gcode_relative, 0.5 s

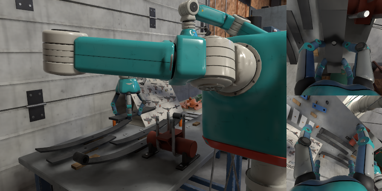R 398 -132 371, 0 0 -100, 0 100 0, 126, tips 0 -73 123, 72 0 123, 0 72 123, -72 0 123. L 389 233 185, 0 -1 -100, -59 -81 0, 58, tips 0 35 123, 37 0 123, 0 -36 123, -35 0 123. Base. Camera -201 705 381, 72 -67 -17, -68 -73 -3

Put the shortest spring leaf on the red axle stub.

T2 G91 G1 X-70.0 Y-92.9 Z5.4 A-0.1 B0.4 C-0.5 S43.3
